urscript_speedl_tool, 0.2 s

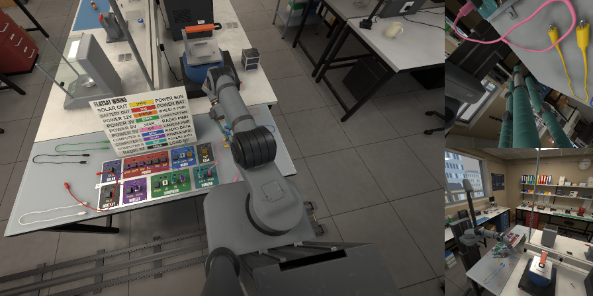R 59 748 420, 39 45 -80, -19 89 41, 27. Base. Camera 1706, 0 89 46, 100 0 0

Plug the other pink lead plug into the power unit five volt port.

speedl(in_tool([0.010, -0.112, 0.049, -0.02, 0.84, 0.43]), a=5)
rq_move(201)
set_base([0.000, 0.000, 0.00])
